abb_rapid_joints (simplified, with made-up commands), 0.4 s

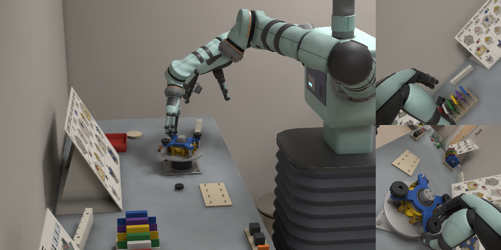R joints 55 77 -70 91 134 -52 -48, 471 -316 116, 0 -1 -100, 37 93 -1, 33, tips 12 16 105, 18 62 106, 3 62 105. L joints 100 88 -70 126 110 -92 91, 436 239 405, 0 0 -100, -100 0 0, 81, tips 13 10 103, 18 -89 104, 3 -90 105. Torso joints 305. Base. Camera 646 1688 859, -11 -94 -34, -99 11 0
T_ROB_R: MoveAbsJ [55.1,76.6,-70.3,90.7,134.3,-51.5,-48.3], v10, fine, tool0;
T_ROB_R: g_MoveTo 33.3;
T_ROB_R: Set_thumb [12.5,16.1,104.7];
T_ROB_R: Set_index [17.9,61.9,105.8];
T_ROB_R: Set_middle [3.4,62.1,105.4];
T_ROB_L: MoveAbsJ [99.8,88.4,-70.2,126.1,110.4,-91.5,91.1], v10, fine, tool0;
T_ROB_L: g_MoveTo 80.6;
T_ROB_L: Set_thumb [12.7,10.3,103.3];
T_ROB_L: Set_index [17.8,-89.0,104.3];
T_ROB_L: Set_middle [3.4,-89.5,105.2];
Set_torso [305.3];
Set_base [0.0,0.0,0.0];

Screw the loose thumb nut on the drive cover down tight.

T_ROB_R: MoveAbsJ [61.1,61.0,-67.8,67.0,153.4,-100.3,-76.9], v300, fine, tool0;
T_ROB_R: g_MoveTo 33.2;
T_ROB_R: Set_thumb [12.3,15.4,104.7];
T_ROB_R: Set_index [18.0,61.7,105.8];
T_ROB_R: Set_middle [3.4,62.2,105.3];
T_ROB_L: MoveAbsJ [99.7,88.4,-70.2,126.2,110.3,-91.4,91.1], v10, fine, tool0;
Set_base [-0.1,-0.1,0.0];
